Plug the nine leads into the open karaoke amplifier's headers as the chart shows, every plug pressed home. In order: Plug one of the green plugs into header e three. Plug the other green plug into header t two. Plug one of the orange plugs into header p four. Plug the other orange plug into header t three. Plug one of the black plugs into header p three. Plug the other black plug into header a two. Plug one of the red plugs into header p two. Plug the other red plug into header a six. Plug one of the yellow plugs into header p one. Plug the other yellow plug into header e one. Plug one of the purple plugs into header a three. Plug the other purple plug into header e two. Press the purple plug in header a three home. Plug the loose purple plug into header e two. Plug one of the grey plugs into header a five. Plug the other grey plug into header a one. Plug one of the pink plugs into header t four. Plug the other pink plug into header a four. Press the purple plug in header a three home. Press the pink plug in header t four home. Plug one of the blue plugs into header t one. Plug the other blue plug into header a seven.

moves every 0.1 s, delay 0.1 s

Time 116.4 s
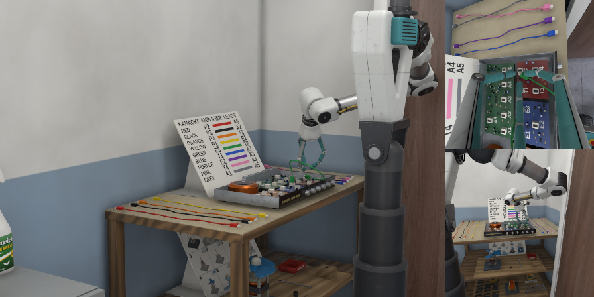C509 R580613845501585553542548423023t500482700i515509700m485509700e668531802

R500505497507489491500
R500503497
hold
R501500498501499499500
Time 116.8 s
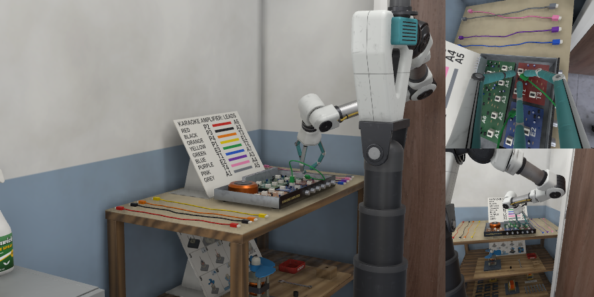C509 R580614845502581559555548432023t500482700i515509700m485509700e667534802

hold
hold
hold
R500498499
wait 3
R501502499502498504500
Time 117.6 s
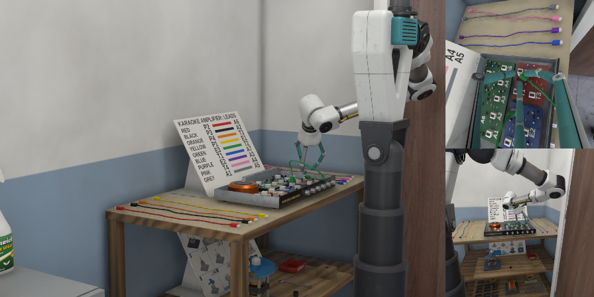C509 R580614845502580560556548432023t500482700i515509700m485509700e667534802

R503506498503496507500
R505509498504494509500
R505510498504493509500
R504510498503495507500
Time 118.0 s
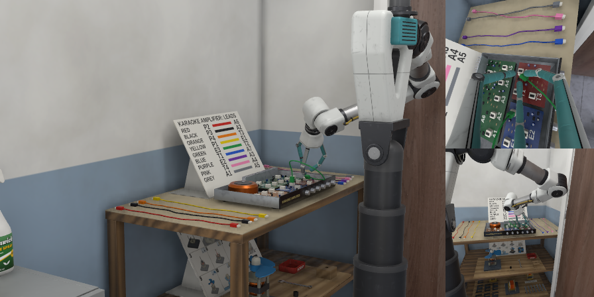C509 R581616845496579562555553435023t500482700i515509700m485509700e670532801

R503511499
R503509499
R502507499
hold
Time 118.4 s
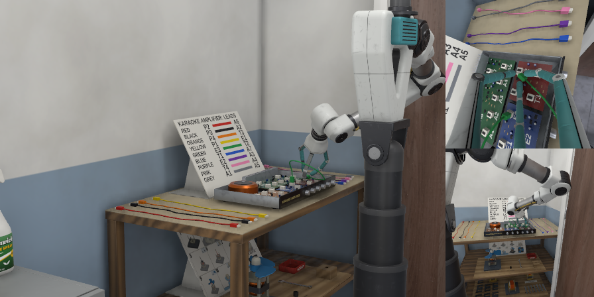C509 R581620845489577563554558439023t500482700i515509700m485509700e673530800

hold
R500500499
Rt500504500i498498500m503498500
R500499499t500506500i496497500m505497500
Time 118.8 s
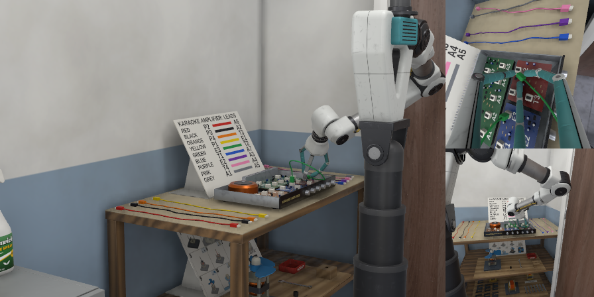C509 R582621845489577563554558439023t500482700i515509700m485509700e673531800

Rt500506500i496497500m505497500
Rt500506500i495498500m505497500
Rt500506500i495498500m505497500
Rt500502499i498499499m502499499
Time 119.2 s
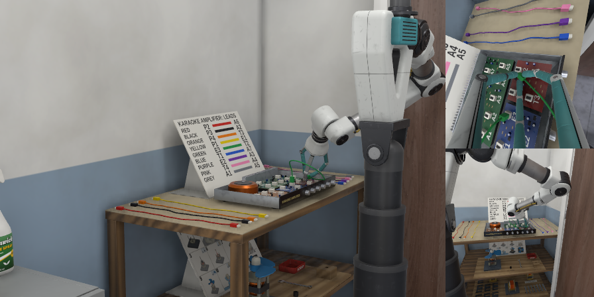C509 R581621845489577563554558439011t500489700i511506700m490506700e673531800

Rt500506497i491495496m510495496
Rt500511495i484491493m517491492
Rt500514494i480489491m521489490
Rt500512495i480490491m520491491
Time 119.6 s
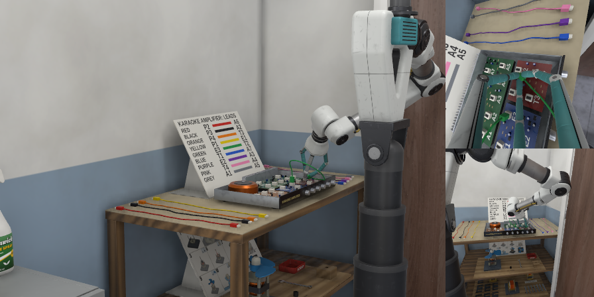C509 R581621845489577563554558439006t500493698i510505699m491504699e673531800

R501499498
R501497498t500509497i480491491m520492491
R501495498i479491491
R501492499t500506499i482493493m518494493
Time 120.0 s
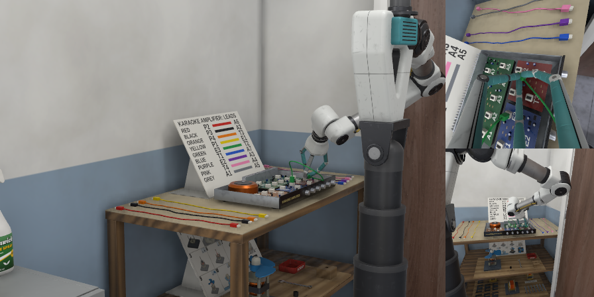C509 R581621845489577563554558439003t500495697i509504699m492503699e673530800

R500489499t500503500i484495494m516496494
R500486499m516497494
R500485498
R500487499
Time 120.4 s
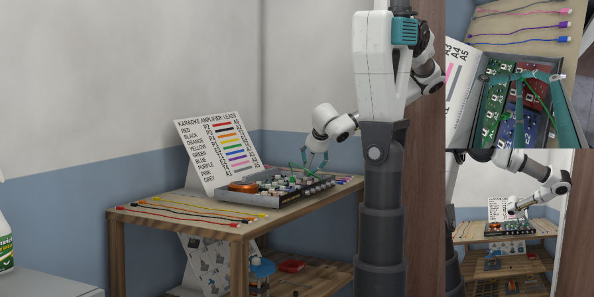C509 R582618845489577563554558439004t500495698i509504699m492503699e674529801

R500490499
hold
R500496498t500503499i483495493m517497493
hold
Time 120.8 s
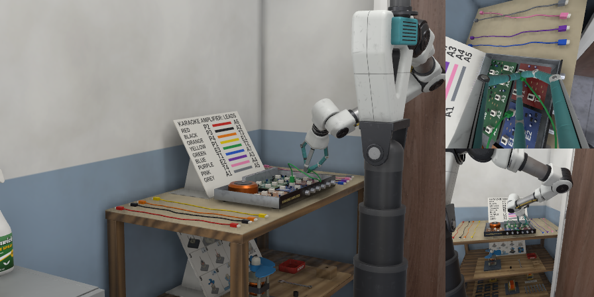C509 R582615845489577563554558439004t500495698i510504699m492504699e674527801

hold
hold
R500487498499501501500t500502500i482495493m518497493
R500476497498503503500
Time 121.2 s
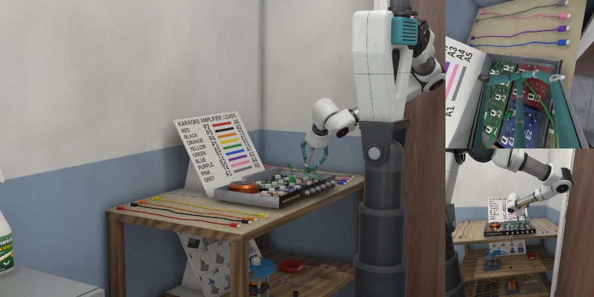C509 R582615845489577563554558439004t500495698i509505699m492504699e674527801

R500469495494510509500
R501471491489519515500
R501477488484527520500t500501500i481495492m519497493
R502482486481532523500
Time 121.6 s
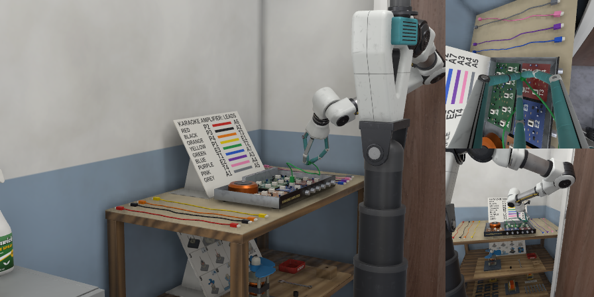C509 R582607844488580559539558429004t500495698i509505699m492504699e676521802

R501486485481534523500
R500488484480536523500
R499489483480537521500
R497490481481538520500
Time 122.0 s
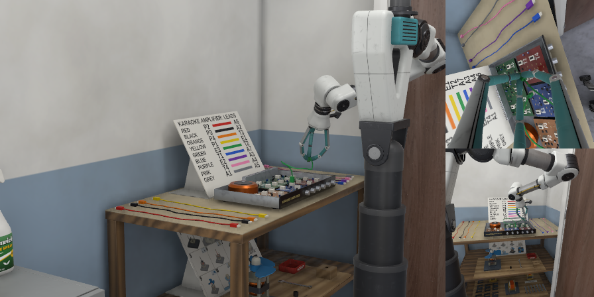C509 R582603838486588546494546411004t500495698i509505699m492504699e678512803

R495491479481539519500
R494492477482540518500
R493492475482541516500
R492492473482542515500i479495491m520496492
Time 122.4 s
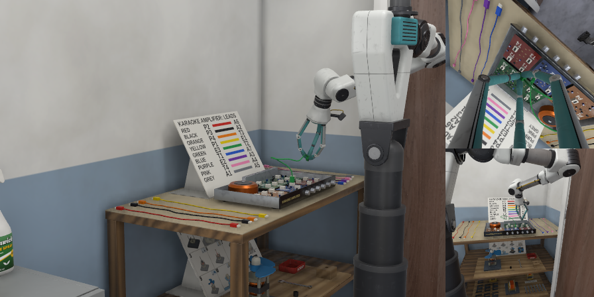C509 R580601831483593534448521417004t500495698i509505699m492504699e679507803

R490493473482542513500t500501500i480495492m519496493
R488494471483542513500i481495493
R486494471483543512500
R486495470483543510500i480495491m520496492
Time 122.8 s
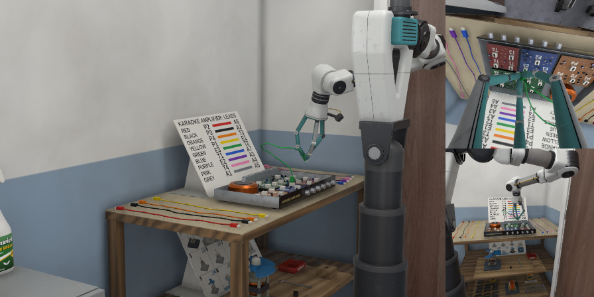C509 R577599822482595524414496449004t500495698i509505699m492504699e679508803

R484495471483543509500t500503499i477494490m522495491
R482496470484543508500t500504498i476493489m524494490
R479496471484544507500t500501499i483496493m518497493
R477496471484544507500t500501500i481496493m519497493
